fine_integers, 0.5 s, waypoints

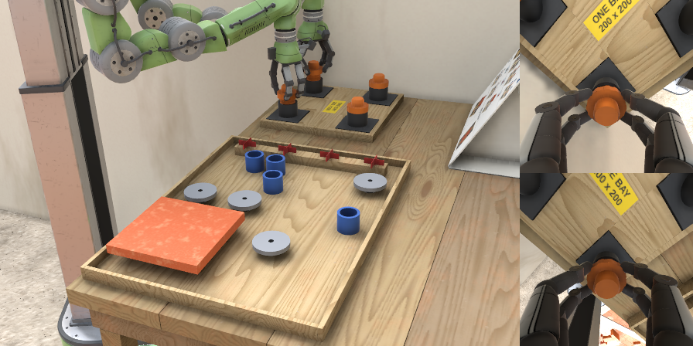R 505 47 892, 0 0 -100, 40 -92 0, 38, tips 19 -26 146, 18 28 146, -18 29 146, -18 -28 146. L 596 231 897, 0 0 -100, -93 -36 0, 40, tips 18 28 146, 18 -28 146, -18 -28 146, -18 28 146. Base. Camera 425 -1656 1515, -1 89 -46, 100 -2 -5
50477,4697,89247,30724,6397,37,3833,1937,-2645,14617,1842,2787,14606,-1842,2909,14593,-1842,-2801,14580,59594,23094,89745,-25865,17812,-6,3972,1840,2807,14564,1842,-2765,14583,-1842,-2836,14580,-1842,2820,14572,0,0,0

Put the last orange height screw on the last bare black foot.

50477,4773,89007,30731,6334,-61,2400,1737,-445,13817,2042,-414,13308,-1642,-285,13393,-1642,297,13383,59594,23094,89145,-25861,17842,-94,2453,1722,689,13859,2042,335,13383,-1642,283,13380,-1642,-267,13465,36,-3,2
